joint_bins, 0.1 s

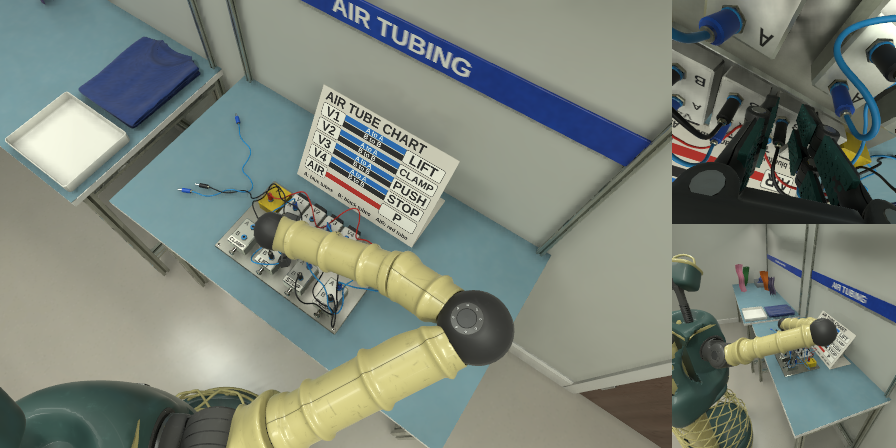R joints 148 60 26 136 -106 -64 92, 595 -344 83, 38 -16 -91, 37 93 0, 23. Torso joints 574. Base. Camera 90 -446 1191, 43 0 -90, -1 -100 0

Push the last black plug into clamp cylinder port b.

130 130 131 128 132 124 125 52 130 128 128 128
